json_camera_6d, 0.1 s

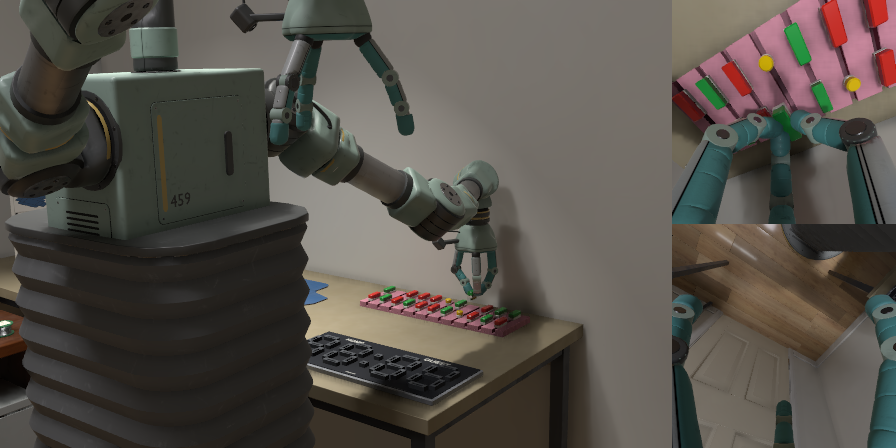R -7 -108 911, 3 98 21, 61 -18 77, 142, tips 0 -82 147, 71 41 147, -71 41 147. L 303 143 1828, 3 98 21, -78 -10 61, 5, tips 0 15 145, 5 -7 143, -5 -7 144. Base. Camera 590, -3 -98 -21
{"right": {"position": [-0.007, -0.108, 0.911], "rotation": [-0.790, -0.103, 0.604, 0.612, -0.181, 0.770], "gripper": 0.142, "thumb": [0.000, -0.082, 0.147], "index": [0.071, 0.041, 0.147], "middle": [-0.071, 0.041, 0.147]}, "left": {"position": [0.303, 0.143, 1.828], "rotation": [-0.621, 0.181, -0.763, -0.783, -0.103, 0.613], "gripper": 0.005, "thumb": [0.000, 0.015, 0.145], "index": [0.005, -0.007, 0.143], "middle": [-0.005, -0.007, 0.144]}, "base": [0.000, 0.000, 0.000]}

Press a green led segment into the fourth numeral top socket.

{"right": {"position": [-0.007, -0.108, 0.911], "rotation": [-0.790, -0.103, 0.604, 0.612, -0.182, 0.770], "gripper": 0.142, "thumb": [0.000, -0.082, 0.147], "index": [0.071, 0.041, 0.147], "middle": [-0.071, 0.041, 0.147]}, "left": {"position": [0.287, 0.145, 1.773], "rotation": [-0.413, 0.199, -0.889, -0.910, -0.057, 0.410], "gripper": 0.045, "thumb": [0.000, -0.022, 0.118], "index": [-0.030, 0.018, 0.101], "middle": [0.030, 0.018, 0.100]}, "base": [0.000, 0.000, 0.000]}
